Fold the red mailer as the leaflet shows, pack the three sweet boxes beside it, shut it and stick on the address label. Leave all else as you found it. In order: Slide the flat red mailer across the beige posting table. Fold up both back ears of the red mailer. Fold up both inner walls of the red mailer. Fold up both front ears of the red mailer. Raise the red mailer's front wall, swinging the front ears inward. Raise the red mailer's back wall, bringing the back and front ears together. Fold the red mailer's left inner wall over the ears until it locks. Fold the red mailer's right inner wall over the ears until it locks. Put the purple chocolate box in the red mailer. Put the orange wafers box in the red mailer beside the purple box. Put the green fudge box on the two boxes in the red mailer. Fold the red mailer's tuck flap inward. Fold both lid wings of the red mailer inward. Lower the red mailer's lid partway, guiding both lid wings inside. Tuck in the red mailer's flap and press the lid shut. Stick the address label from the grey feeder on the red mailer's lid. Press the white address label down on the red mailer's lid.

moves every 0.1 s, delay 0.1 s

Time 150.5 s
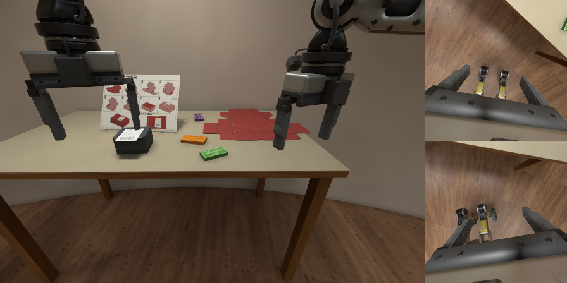C527 R546540327500600500593500537110e602495284 L450532322500600500593500537110e418490258 E478527

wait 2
R502500500500501500500
R504499501500502501500
R507499501500503501500
R510499501501504502500e507504493
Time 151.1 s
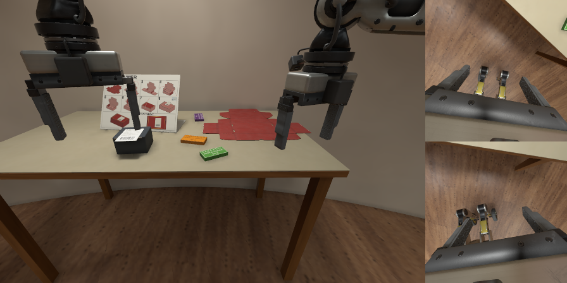C527 R547540328499600500594501535110e604496283 L450532322500600500593500537110e418490258 E478527

R513500501501505503500e509505491
R515500500500506503500e511507491
R516500501500507503500e512510491
R517501500500507504500e513512490
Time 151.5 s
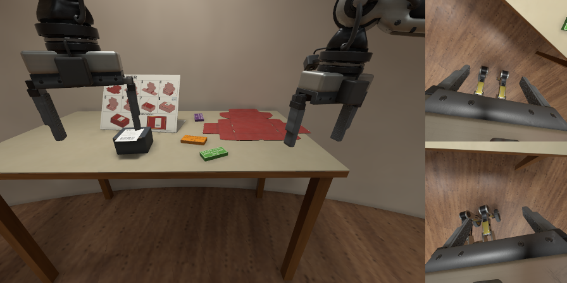C527 R553540328494600501596505526110e608499279 L450532322500600500593500537110e418490258 E478527

R518502500500507505500e514515489
R519504500499508506500e514517490
R518506499499508506500e514520491
R516508499498507507500e514522492
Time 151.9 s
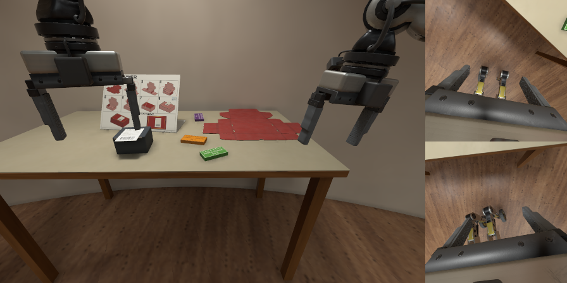C527 R560541328487599501598513516110e613505276 L450532322500600500593500537110e418490258 E478527

R513510499498506507500e512523494
R511511499497506507500e511525497
R507512499497505507500e510527499
R503513500497503508500e507528503
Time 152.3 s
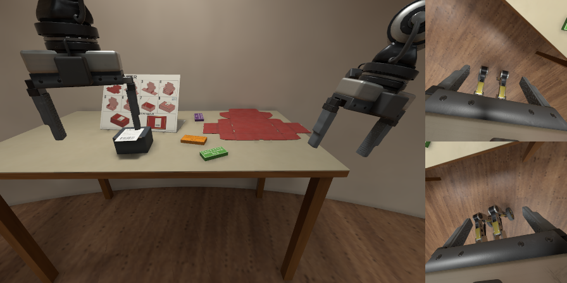C527 R566545327476597499597524507110e618515273 L450532322500600500593500537110e418490258 E478527

R498514501496502508500e505529506
R494514501496501507500e502528510
R490514502496499506500e500525512
R486513502497497505500e498524516
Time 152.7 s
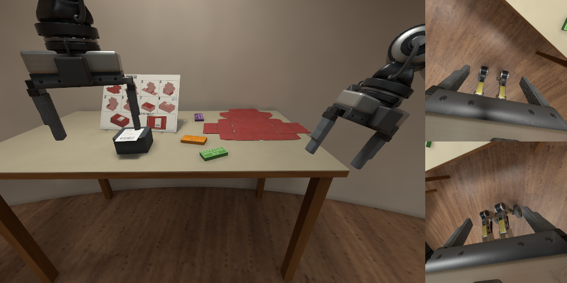C527 R564551328465594495594535503110e621527276 L450532322500600500593500537110e418490258 E478527

R482511503497496504500
R479508503497495503500
R477506503498494502500e489514523 Le500500501
R475503503499493501500e488508523
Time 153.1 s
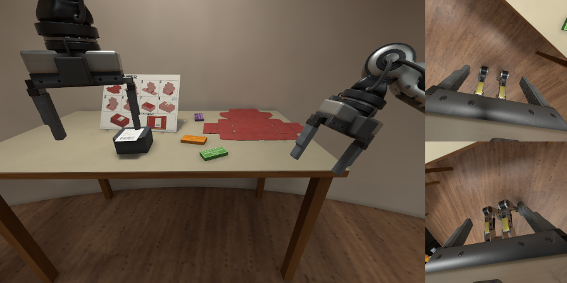C527 R556555329461591488591540507110e618537284 L450532322500600500593500537110e418490258 E478527

R473501502500492499500e485503524 Le500499500
R474500502500492497500e484500525 Le501500500
R476497502501493496500e484497524
R477495501502493495500e483493522 Le500498500
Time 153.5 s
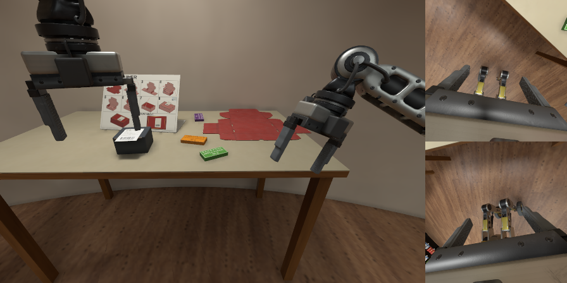C527 R545556330465592484591538517110e612539294 L450532322500600500593500537110e418490258 E478527

R479495500503493494500e483489519 Le501499500
R481494500504494493500e484488517
R483493501504494493500e483485516
R485492501505495492500e485483513
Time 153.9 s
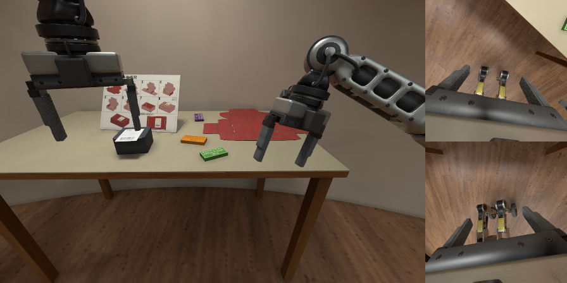C527 R537553330475596485592528528110e605535303 L450532322500600500593500537110e418490258 E478527

R488491501505496492500e487483510
R490492500505497493500e487481508
R492492500505498493500e488481506
R494492501505498493500e489483505
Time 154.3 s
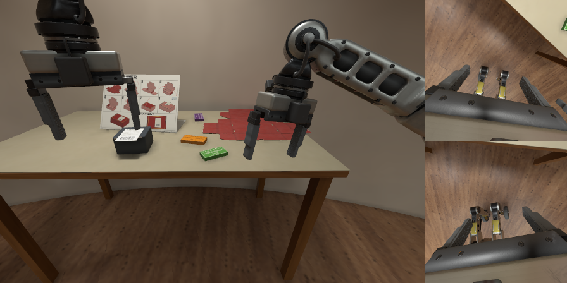C527 R531549330488599492593514535110e597525308 L450532322500600500593500537110e418490258 E478527

R495493501504499493500e490485504
R497494501504499494500e492486502
R497495500504499496500e494489501
R498496500503500497500e496491500
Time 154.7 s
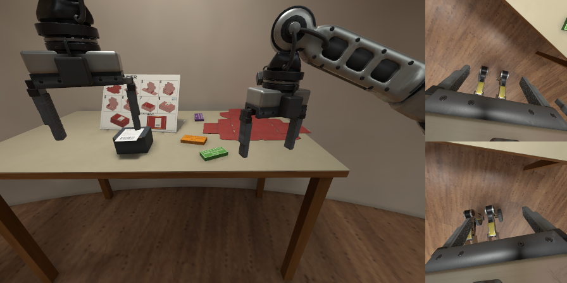C527 R530546331497600498593503537110e594520309 L450532322500600500593500537110e418490258 E478527

R499497501502500497500e497493500
hold
R500499500
hold
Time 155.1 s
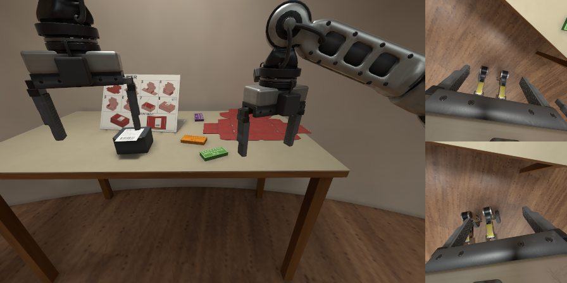C527 R529546331500600500593500537110e593518309 L450532322500600500593500537110e418490258 E478527

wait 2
R500497500e500496500 L500497500e499498501
R500490500e500489500 L500489500e499491501
R500481500e499482500 L500481500e500482500
R500476500e499478500 L500476500e501478500
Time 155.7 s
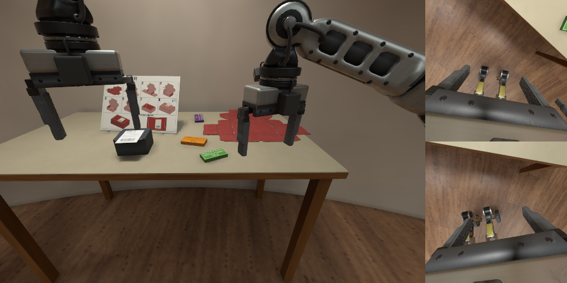C527 R529545331500600500593500537110e593519309 L450532322500600500593500537110e418491258 E478527

R500476500e499477500 L500476500e501478500
R500480500e500479500 L500480500e500479500
R500487500e501484500 L500487500e498483500
R500495500 L500495500
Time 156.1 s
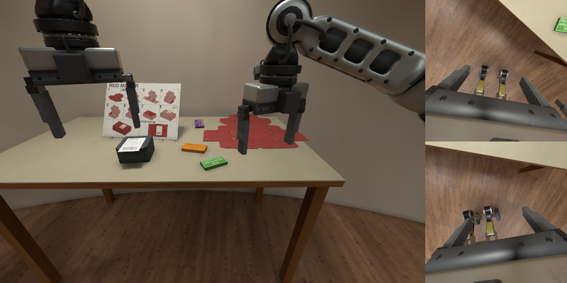C527 R529545331500600500593500537110e592518309 L450531322500600500593500537110e418491258 E478527

hold
hold
hold
hold
B500500498
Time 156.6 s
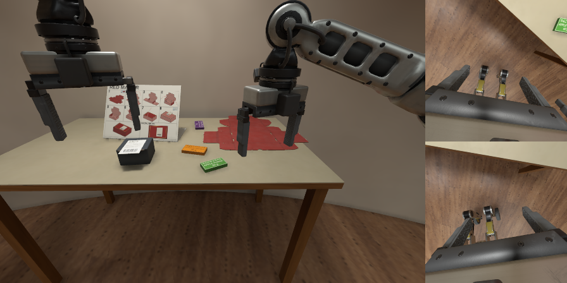C527 R529546331500600500593500537110e593518309 L450532322500600500593500537110e418490258 E478527

B502500491
B505500479
L501500501 B508500466
R501500500 B511500455
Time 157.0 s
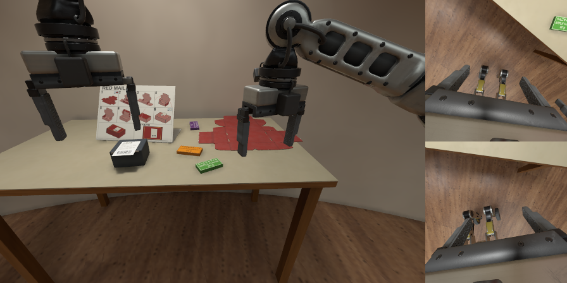C527 R529546331500600500593500537110e592518310 L450532322500600500593500537110e418490257 E478527

B514499445
R501500500 B516499436
L501500501 B517499430
B517499425
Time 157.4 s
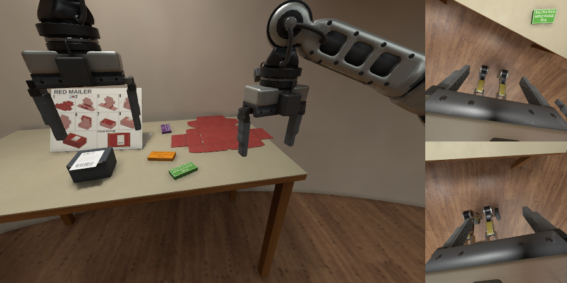C527 R530546331500600500593500537110e591518311 L450532322500600500593500537110e418490255 E478527

B518498423
B519498422
B518499424
B517499428
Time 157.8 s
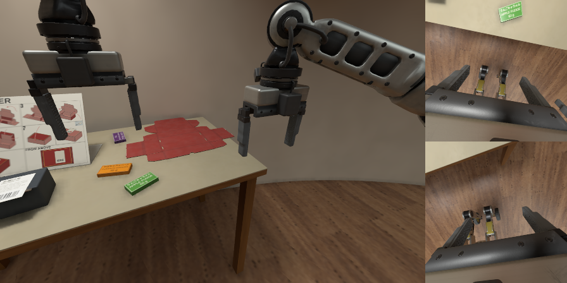C527 R530546331500600500593500537110e593518309 L450532322500600500593500537110e418490258 E478527

B516499434
B514499442
B511500452
B509500463
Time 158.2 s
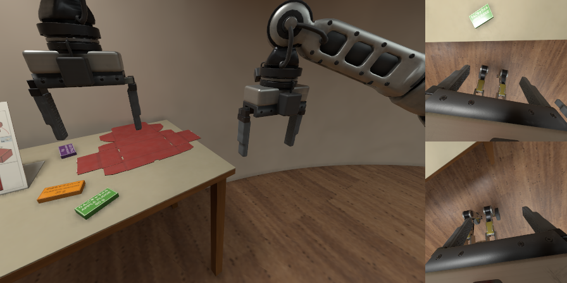C527 R530546331500600500593500537110e592518310 L450532322500600500593500537110e418490256 E478527

L499500499 B506500474
R499500501 B503500487
R499500500 L499500499 B505500499
B515500511
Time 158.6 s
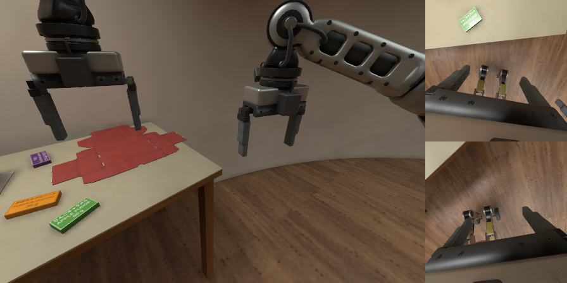C526 R529545331500600500593500537110e593518310 L450532322500600500593500537110e418490259 E478527

B530500522
R498501502 L498501502 B544501531
B554502537
B559502541
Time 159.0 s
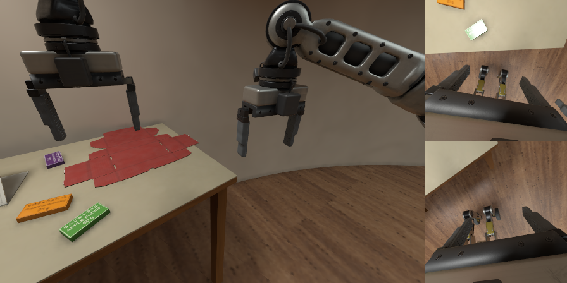C527 R529546331500600500593500537110e595518305 L450532322500600500593500537110e419490257 E478527

B559502541
B555502538
B546502532
B534501524
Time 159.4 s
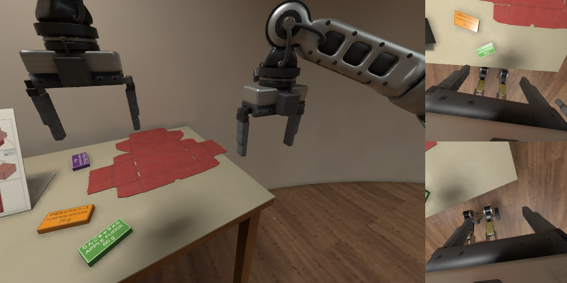C527 R529546331500600500593500537110e595518306 L450532321500600500593500537110e419490256 E478527

B519500514
R502499499 L502499499
hold
hold
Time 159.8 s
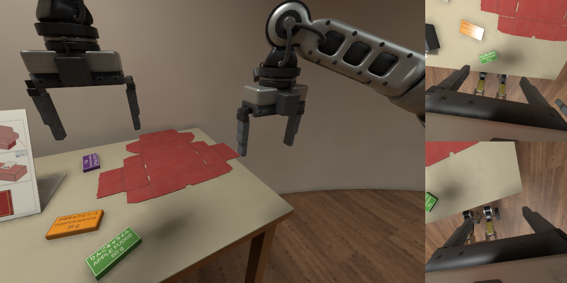C527 R529546331500600500593500537110e593518309 L450532322500600500593500537110e418490258 E478527

hold
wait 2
E501501
E512515
E529538
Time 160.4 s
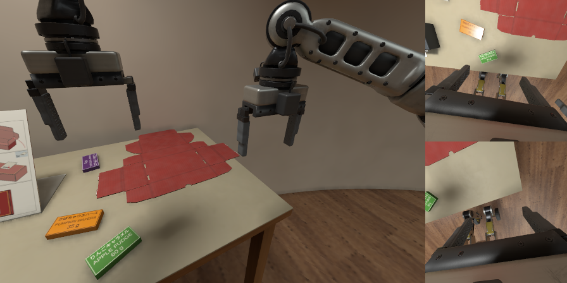C527 R529546331500600500593500537110e593518309 L450532322500600500593500537110e418490258 E478527

E545558
E546560
E533542
hold
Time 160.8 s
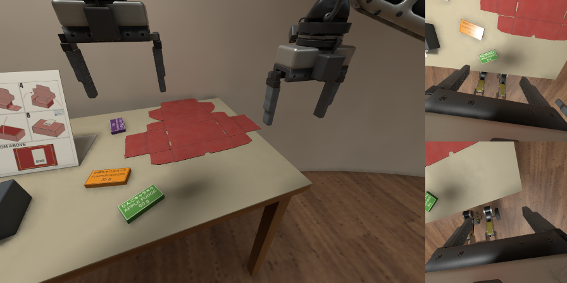C538 R544541327500600500597500523110e604514296 L464528329500600500597500523110e423486271 E487538

hold
hold
hold
hold
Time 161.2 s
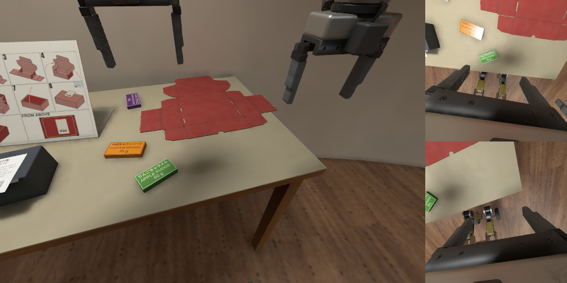C542 R550540325500600500599500517110e608512290 L470526332500600500599500517110e426485276 E490542

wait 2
B508500500
B523500499
B538500498
B550500498
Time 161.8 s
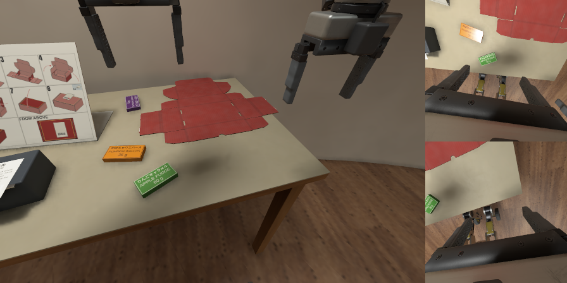C542 R550540325500600500599500517110e608512289 L470526332500600500599500517110e426485275 E490542

B557500498
B559500498
B557500498
B551500498
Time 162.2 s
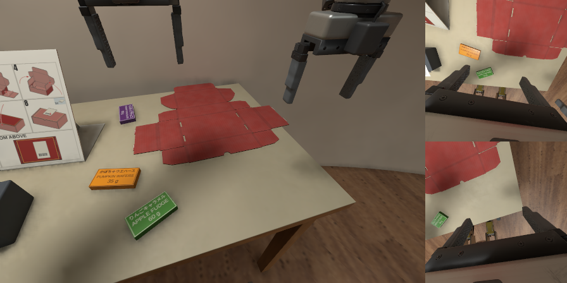C542 R550540325500600500599500517110e608512287 L470526332500600500599500517110e427485273 E490542

B540500498
B526500499
B511500500
hold
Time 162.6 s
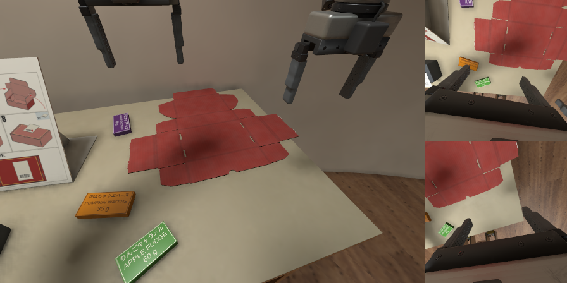C542 R550540325500600500599500517110e608512290 L470527332500600500599500517110e426485276 E490542

hold
hold
hold
hold
hold
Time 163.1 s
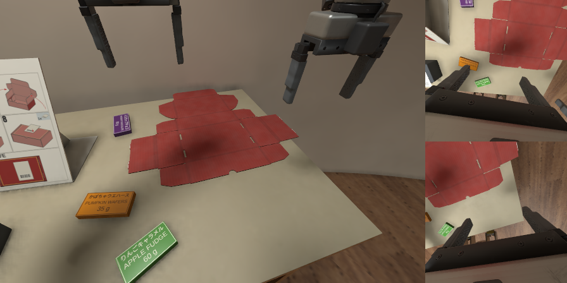C542 R550540325500600500599500517110e608512290 L470526332500600500599500517110e426485276 E490542

R499511520504499501483 L497515497500499500483
R498522539508498502460 L494530494500498500460
R498528548509498502460 L492538493500498500464
R498526548510498502461 L493537493500498500467
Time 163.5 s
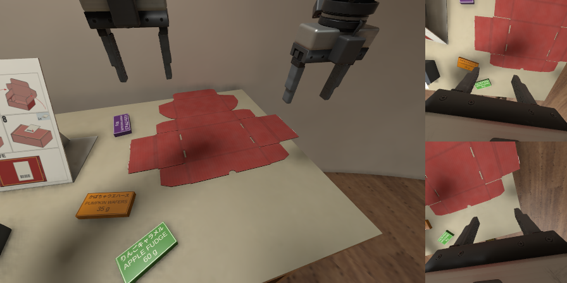C542 R550546335498600507598501519068e607514292 L469535330500600500598500519066e423486276 E490542

R498526548510498502500 L494536492500498500500e486507499
R498527548510498502472 L494536493500498500473e488507499
R498527548510498502500 L493536493500498500500e488509500
R498526548511498502489 L493536493500498500489e488510501
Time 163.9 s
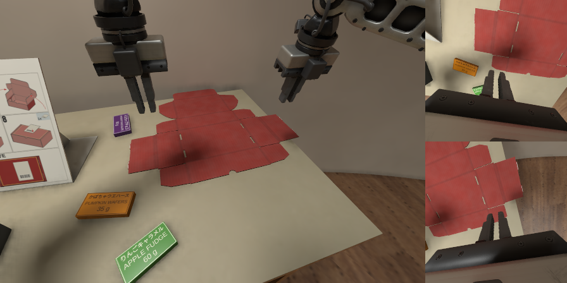C542 R549557355495598520598501522011e604519296 L466550327500600500598500521012e416490276 E490542

R498526548511497502500 L493536492500497500500e489510502
R498526548510498503500 L493536492e490511502
R498526548510498503500 L493536493500498500500e492511503
R498526548511498502500 L493536493500498500500e493512503
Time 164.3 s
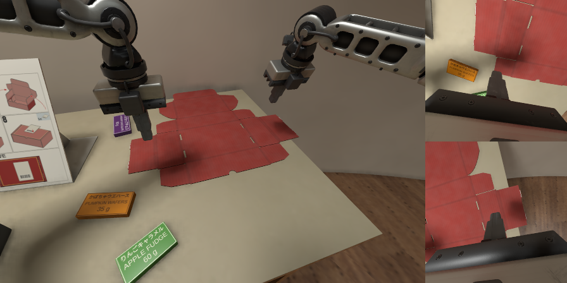C542 R548568375490594534597501525000e599524301 L463566324500600500597500525000e411494277 E490542

R498526547511498502500 L494536493500497500500e494512504
R498528544510498502500 L495535494e496512505
R498526533507498502500 L496529496e498510505
R499521521504499501500 L497521497500499500500
